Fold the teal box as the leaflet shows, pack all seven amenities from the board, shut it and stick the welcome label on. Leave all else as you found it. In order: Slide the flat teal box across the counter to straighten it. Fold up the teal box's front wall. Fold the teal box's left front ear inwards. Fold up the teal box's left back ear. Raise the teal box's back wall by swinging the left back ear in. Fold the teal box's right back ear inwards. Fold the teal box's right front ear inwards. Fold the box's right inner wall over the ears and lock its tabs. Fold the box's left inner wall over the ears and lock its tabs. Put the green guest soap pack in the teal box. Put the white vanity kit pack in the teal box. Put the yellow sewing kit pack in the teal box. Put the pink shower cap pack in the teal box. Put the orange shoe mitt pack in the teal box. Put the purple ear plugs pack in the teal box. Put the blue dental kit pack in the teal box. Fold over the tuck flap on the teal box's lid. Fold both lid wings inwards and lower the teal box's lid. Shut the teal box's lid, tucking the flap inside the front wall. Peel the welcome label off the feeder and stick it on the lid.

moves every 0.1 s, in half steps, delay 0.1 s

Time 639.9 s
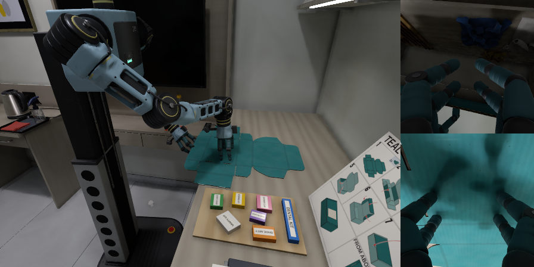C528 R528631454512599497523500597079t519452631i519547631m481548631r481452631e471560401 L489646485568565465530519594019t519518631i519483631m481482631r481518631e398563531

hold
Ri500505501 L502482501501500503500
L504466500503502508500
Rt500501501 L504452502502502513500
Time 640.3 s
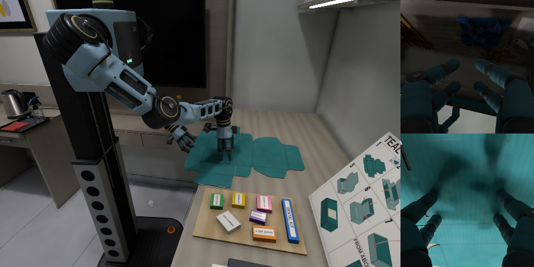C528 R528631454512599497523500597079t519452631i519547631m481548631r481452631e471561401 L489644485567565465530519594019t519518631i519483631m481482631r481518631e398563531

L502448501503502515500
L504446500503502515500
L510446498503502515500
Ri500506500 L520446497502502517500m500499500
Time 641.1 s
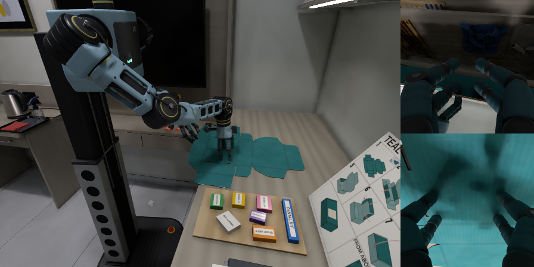C528 R528631454512599497523500597079t519452631i519547632m481548631r481452631e471561401 L493628484551580468528520594019t519518631i519483631m481482631r481518631e400561537

Ri500506500 L546464490506502532500
L551470488506504532500
Ri500507499 L556476488507504531500
L557484489507504531500
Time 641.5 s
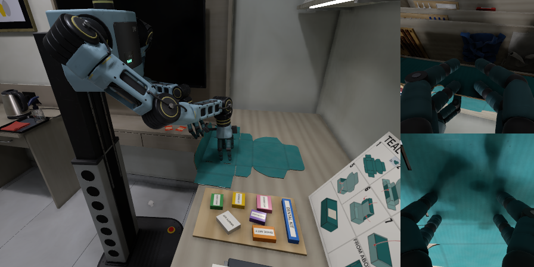C528 R528631454513599497523500597079t519452631i519547632m481548631r481452631e471561401 L499623483535589471526520594019t519518631i519483631m481482631r481518631e412568537

L560492489506504528500
L555500490507504526500
Rt501500500 L550508490506504523500
L544512489505502521500r500500501
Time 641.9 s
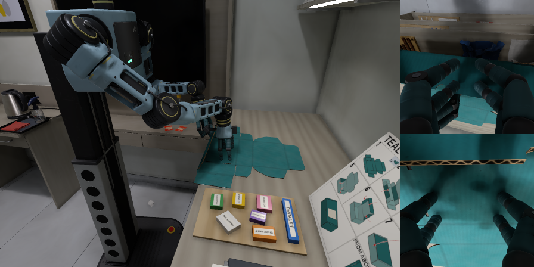C528 R528631454512599497523501597079t518452631i519548631m481548631r481452631e471561401 L507622481520595474525521595019t519518631i519483631m481482631r481518631e428574533

L536514492504502518500
L505502498500500500500
Ri500507500 L474492507496498482500r500501501e439492518
L447492511493496467500r500502501e389478535
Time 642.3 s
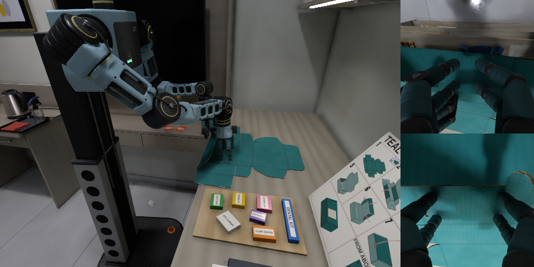C528 R528631454512599497522500597079t519452631i519548631m481548631r481452631e471560401 L510623481513596476524521595019t519518631i519483631m481482631r481517631e438575529

L434498515491496461500e370464538
Rt499500500 L431510516490496459500r500503501e365450538
L434520515488496458500e370442529
L442532520491496461500e388440520
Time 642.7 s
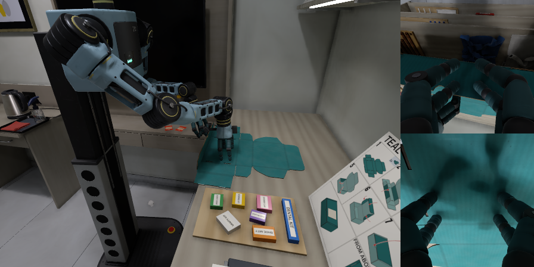C528 R528631454512599497522500597079t519452631i519548631m481548631r481452631e471560401 L500622483534589471526520594019t519518631i519483631m481482631r481518631e418570535

L453536530493496465500r500500499e412444517
Ri500507501 L472534558500498478500r500499499e448452529
L490528585505498491500
L503522603511498501500
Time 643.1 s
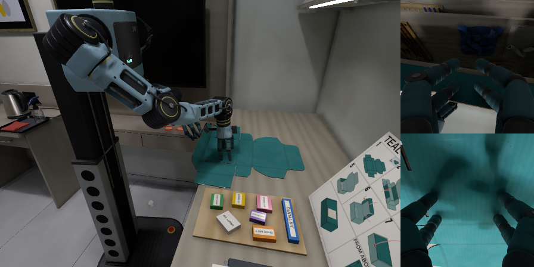C528 R528631454512599497523500597079t518452631i519548631m481548631r481452631e471561401 L493628489550581470528518594019t519518631i519483631m481482631r481518631e402561540

Rt500499500 L511520609511496506500
Ri500507500 L520518603512496506500
L527518591512498506500
L525512560e524492524
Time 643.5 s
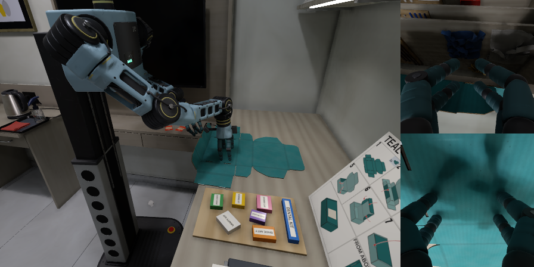C528 R528631454513599498523499597079t518452631i519548632m481548631r481452631e471561401 L495631507549584475526513596019t519518631i519483631m481482631r481518631e405555550

L515506532
Rt501500501
Ri500508499
hold
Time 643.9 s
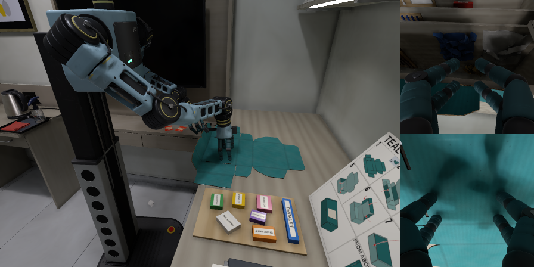C528 R528631454513599498523499597079t519452631i519548632m481548631r481452631e471561401 L497632513548585478526511596019t519518631i519483631m481482631r481518631e408553553

hold
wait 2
Rt500499500 L501502498
hold
Ri500508500 L501502498
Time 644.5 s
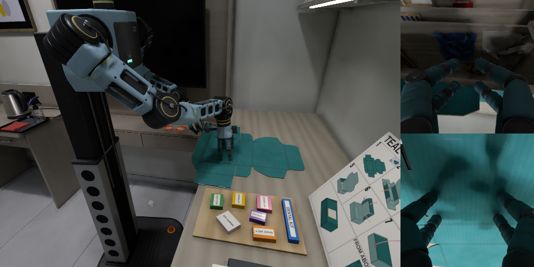C528 R528631454512599497522500597079t519452631i519548631m481548631r481452631e471561401 L497632513548585478526511596019t519518631i519483631m481482631r481518631e408553553

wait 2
L520504513504498502500
L541508526505500503500
Ri500509499 L552506525504506505500
Rt500499500 L553502514503514504500
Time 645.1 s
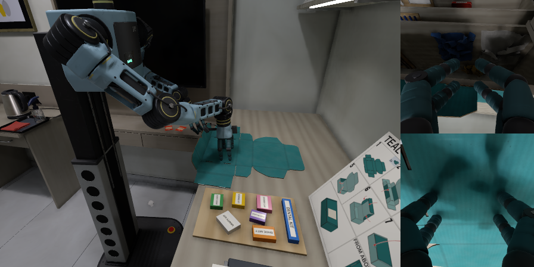C528 R528631454512599497523500597079t519452631i519548631m481548631r481452631e471561401 L500633514547586479525510596019t519518631i519483631m481482631r481518631e410555553

L549494505502526505500
L548488503503534506500
Ri500509500 L544486503503542508500
L541486503502544510500m500501500
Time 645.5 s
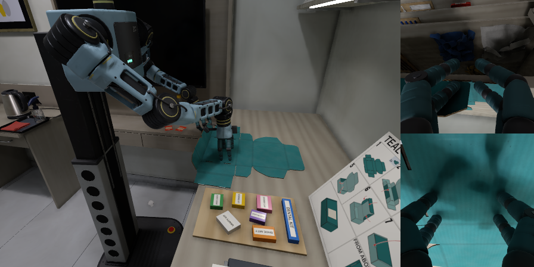C528 R528631454512599497523500597079t519452631i519548631m481548631r481452631e471561401 L508632516542587475537509593019t519518631i519483631m481481631r481518631e422553559

L537484499501544512500
L536482496500544513500
L534482491499542515500
L533482488497542519500
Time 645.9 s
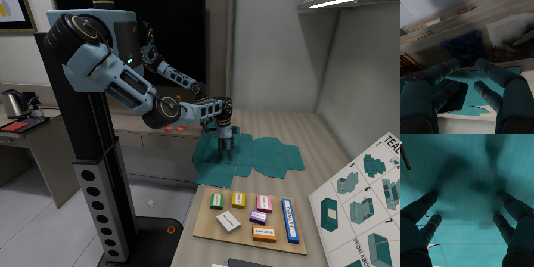C528 R528631454512599497523500597079t519452631i519548631m481548631r481452631e471561401 L514630516529590467558510581019t519518631i519482631m481481631r481518631e435550563

Ri500510500 L533484479492536523500m500501500
L534486473489526526500m500501500
L528488467490508528500
Rt499499501 L518490471495492527500
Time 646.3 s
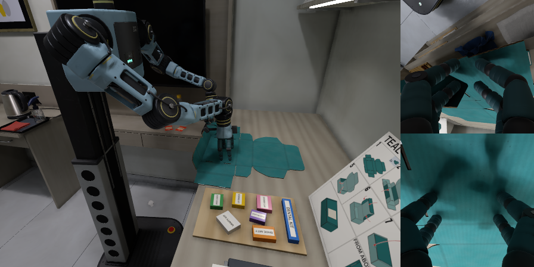C528 R528631454512599497523500597079t519452631i519548631m481548631r481452631e471561401 L519627513510591460572521566019t519518631i519482631m481482631r481518631e446553560

Ri500510499 L507492474500476525500
L500492478505466525500
L498494478506462523500
L499494477508462524500m500499500
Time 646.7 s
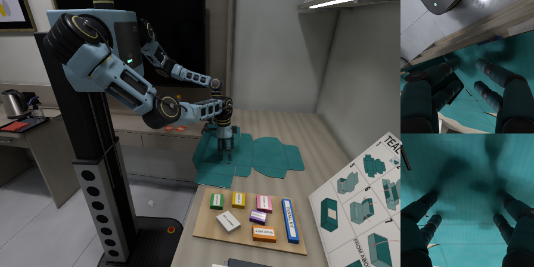C528 R528631454512599497523500597080t518452632i519548631m481548631r481452631e471561401 L521626509500591459562532572019t519518631i519482631m481483631r481518631e452556556

L504494471511464522500
Ri500510499 L509494462514464521500
L512496455518466518500m500498500
L513496448519468515500
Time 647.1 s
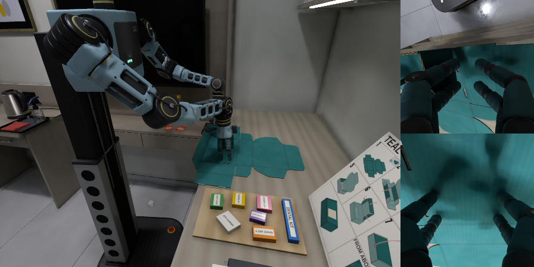C528 R528631455512599497523500597080t518452632i519548631m481548631r481452631e471561401 L521625504496593464540535585019t519518631i519482631m481483631r481518631e455558553

Rt500500499 L505496446522476509500
L494500447525482504500i500499501
Ri500510499 L479504453525492500500m500501500
Ri500510499 L474506459522496498500i500498501m500501500
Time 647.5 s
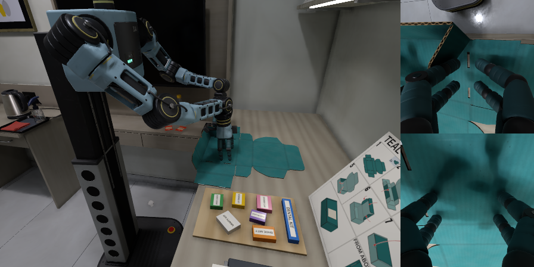C528 R528631454512599497523500597080t518452631i519548631m481548631r481452631e471561401 L522624496495597475524525594019t519518631i519483631m481481631r481518631e460561547

Rt500499501 L470508471517500498500
Ri500509499 L473510479513500498500
L473510486510500498500
L477510488507500499500i500497500
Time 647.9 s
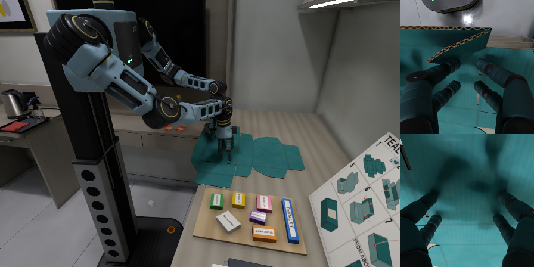C528 R528631454512599497523500597082t518452631i519550631m481548631r481452631e471561401 L518625490497599486522514596018t519518631i519483631m481482631r481518631e460563544

Ri500507500 L484508492
hold
Rt501500500
Ri500506500 Li500498501
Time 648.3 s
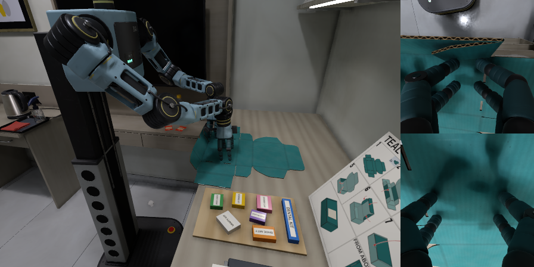C528 R528631454512599497523500597082t518452631i519550631m481548631r481452631e471561401 L515627489497599489522511597019t519518631i519482631m481482631r481518631e459563544

hold
Ri500505500
Rt500500501 L500500500
hold
Ri500504500 L510494498t500505500i500492501m500495500r500505500
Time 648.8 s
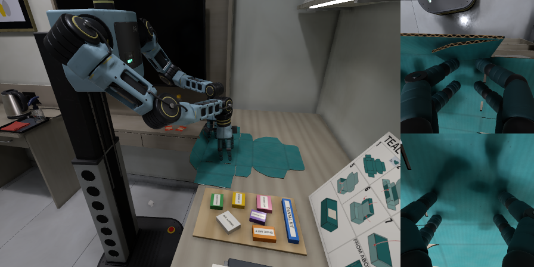C528 R528631454512599497522500598082t519452631i519550631m481548631r481452631e471561401 L514627489497599489522511597020t519518631i519482631m481482631r481518631e459563544

L526484498
L545470496i500492500
Ri500503500 L551458497i500495500
Ri500503501 L555448499i500499500
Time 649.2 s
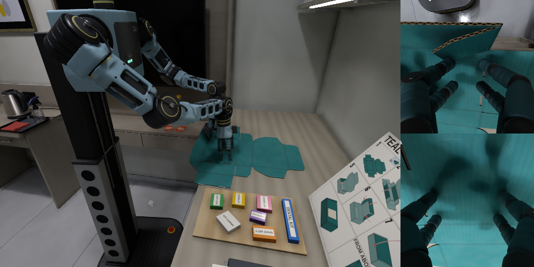C528 R528631455512599497522501597082t519451631i519550631m481548631r481452631e471560401 L518625489497599489522511597031t519522631i519475632m481478631r481522631e461563543

L556440505499500497500i500502500
L563444513493500496500i500503499
Rt500501500i500503501 L576460524488500494500
Ri500502501 L588482535480500492500i500502500
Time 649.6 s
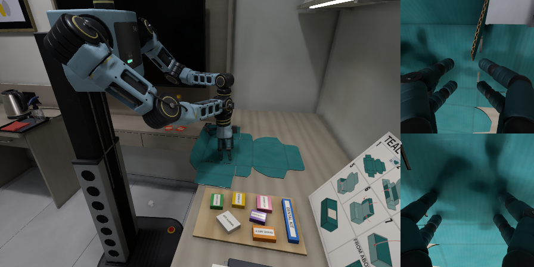C528 R528631455512599497522500597082t519451631i519549631m481548631r481452631e471561401 L528615489498599488522512597031t519523631i519475631m481477631r481523631e467561541

L598500542476498490500i500501500
L601512548472498488500
R497518496496502498500i500501500 L599520547473498486500
L590528543477498488500
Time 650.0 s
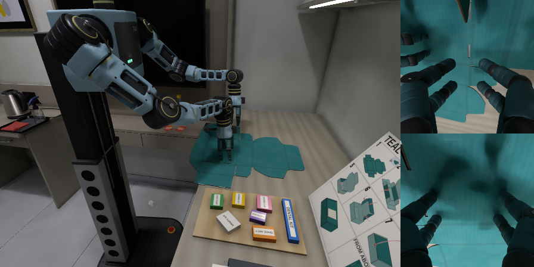C528 R528631455512599497522500597082t519451631i519550631m481548631r481452631e471561401 L543614495502597475523524594030t519523631i519477631m481477631r481523631e473558539

L579538535483498489500
R497518496i500500501 L565548527489498492500
Rt500502501 L552556518
Ri500500501 L536554510
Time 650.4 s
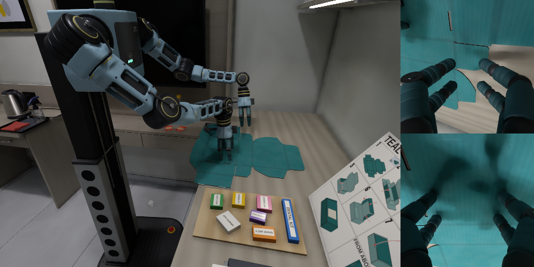C528 R528631455512599497523500597082t518451631i519549631m481548631r481452631e471561401 L558619501507593463524534591030t519523631i519477631m481477631r481523631e480556533

L517546502
L506534497
Rt501503500i500500501 L498528495
L498522490
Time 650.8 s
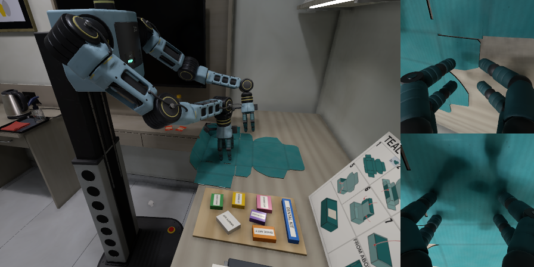C528 R528631455512599497523500597082t518451631i519549631m481548631r481452631e471561401 L562627502508592462524535591030t519523631i519477631m481477631r481523631e485554527

Ri500499501 L498514487
L497506485
Rt500503501 L496504482
Ri500498501 L495498484
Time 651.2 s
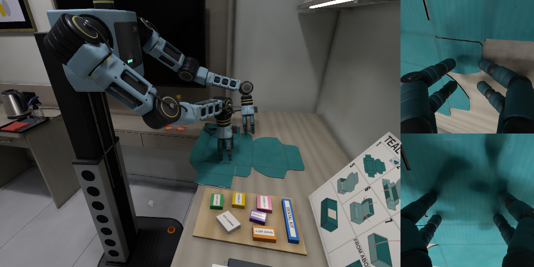C528 R528631455512599497522500597082t519451631i519549631m481548631r481452631e471561401 L562629500509592463524534591029t519522631i519477631m481477631r481523631e485554525

L497486489t500501500
Ri500498501 L496474491
Rt501504501 L497464492t500498500
L497462489t500497500
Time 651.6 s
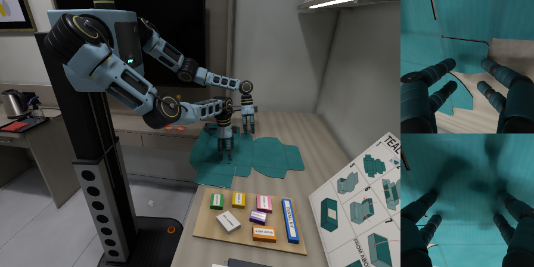C528 R528631455512599497523500597082t518451631i519549631m481548631r481452631e471561401 L562627499509593463524534591033t519526631i519477631m481477631r481523631e484555526

Rt501505501i500498502 L497462485t500496500
L496466482t500495499
Ri500497502 L494466477t500494499
L496474478
